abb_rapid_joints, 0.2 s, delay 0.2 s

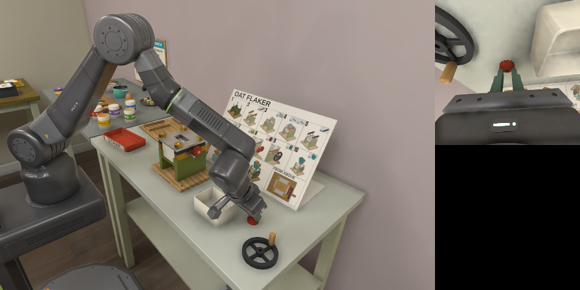R joints 54 54 70 35 43 104, 465 -493 886, 50 0 -87, 1 100 0, 17. Torso joints 477. Base. Camera -20 -872 1431, 59 66 -47, 76 -65 2
MoveAbsJ [53.8,53.5,69.9,35.4,43.3,103.6], vmax, fine, tool0;
g_MoveTo 17.1;
Set_torso [477.0];
Set_base [0.0,0.0,0.0];

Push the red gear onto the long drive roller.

MoveAbsJ [54.0,52.5,69.4,35.1,45.6,104.9], vmax, fine, tool0;
g_MoveTo 0.0;
Set_base [0.1,-0.1,0.0];
